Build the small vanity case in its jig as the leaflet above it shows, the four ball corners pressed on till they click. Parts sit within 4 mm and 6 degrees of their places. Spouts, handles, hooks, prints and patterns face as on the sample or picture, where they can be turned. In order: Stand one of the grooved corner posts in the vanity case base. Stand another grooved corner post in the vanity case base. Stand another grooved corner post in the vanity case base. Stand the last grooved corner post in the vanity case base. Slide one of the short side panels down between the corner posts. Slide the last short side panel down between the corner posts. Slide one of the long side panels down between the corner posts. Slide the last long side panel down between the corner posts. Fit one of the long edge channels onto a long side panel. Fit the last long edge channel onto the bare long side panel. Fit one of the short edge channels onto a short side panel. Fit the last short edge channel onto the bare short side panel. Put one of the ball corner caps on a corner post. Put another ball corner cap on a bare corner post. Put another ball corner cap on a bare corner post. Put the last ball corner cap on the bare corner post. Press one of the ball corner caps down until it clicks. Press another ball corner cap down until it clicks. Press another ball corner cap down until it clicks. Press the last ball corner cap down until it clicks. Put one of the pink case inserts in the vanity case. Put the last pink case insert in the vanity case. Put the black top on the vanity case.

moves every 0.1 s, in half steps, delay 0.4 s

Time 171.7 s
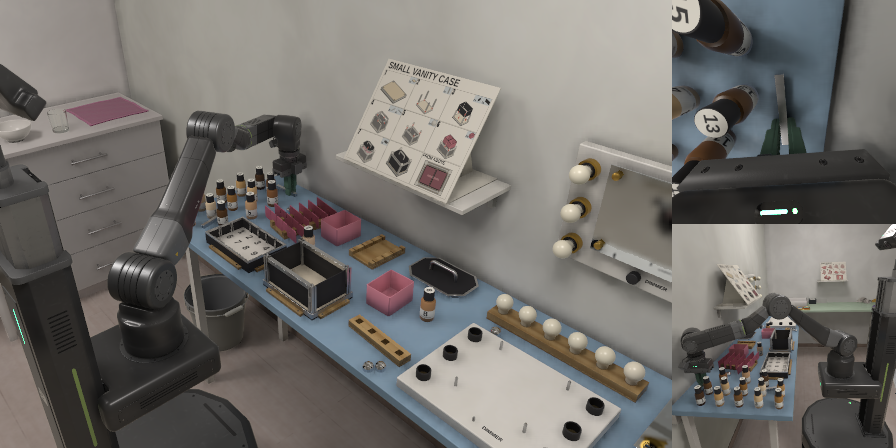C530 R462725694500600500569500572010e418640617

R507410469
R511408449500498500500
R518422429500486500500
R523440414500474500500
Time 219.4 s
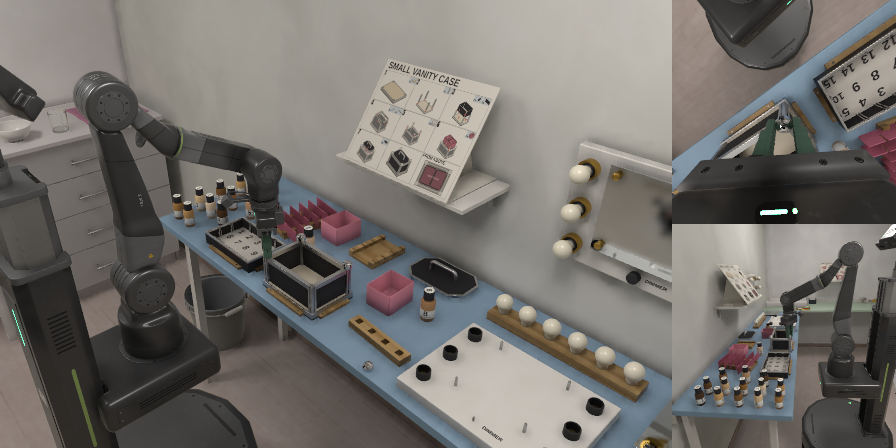C530 R457701563500600500478500598024e388591531

hold
hold
hold
hold
hold
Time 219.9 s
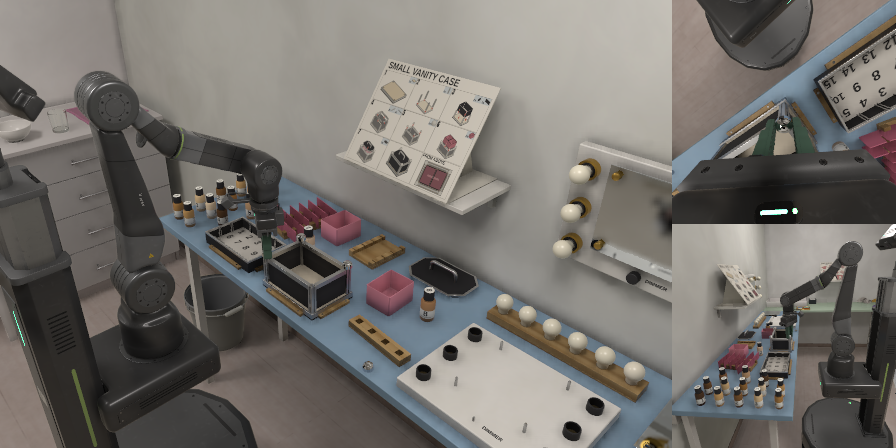C530 R457701563499600500479500598027e388591531

R498478499
R505460493
R526462467
R551476438
R566488422
R571496415
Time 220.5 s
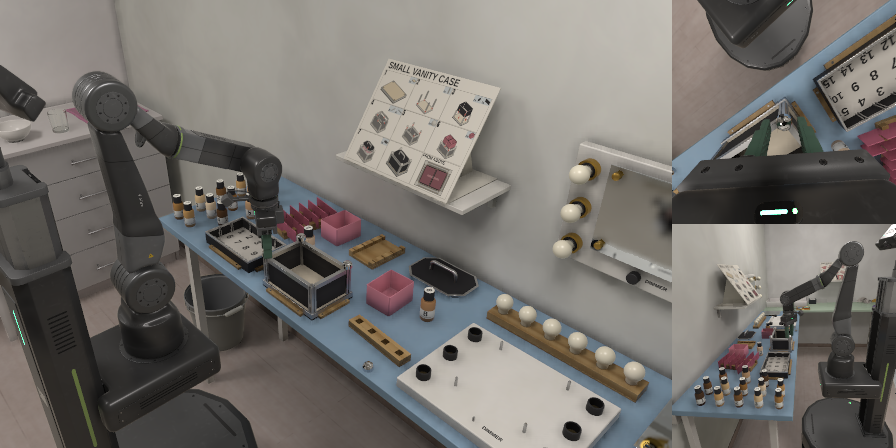C530 R457698563499600500478500598038e387591531

R572500411
R572502411
R573502412
R573500412
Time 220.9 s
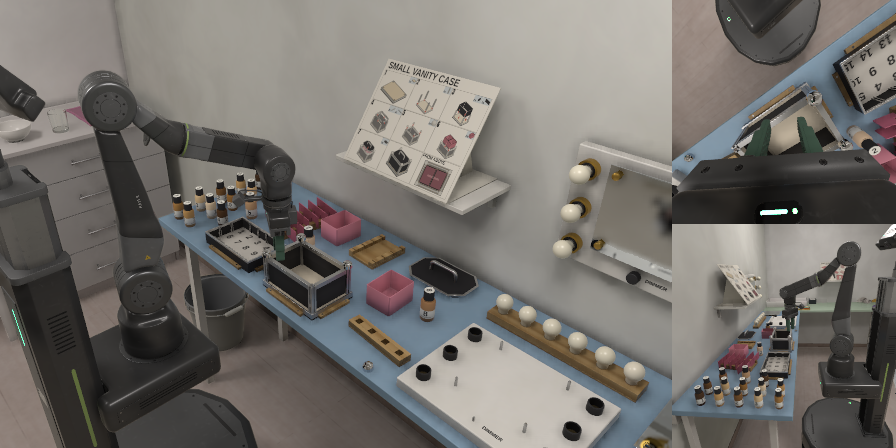C530 R468694550499600501479499598038e388591532

R572500411
R572500411
R573500412
R573500412
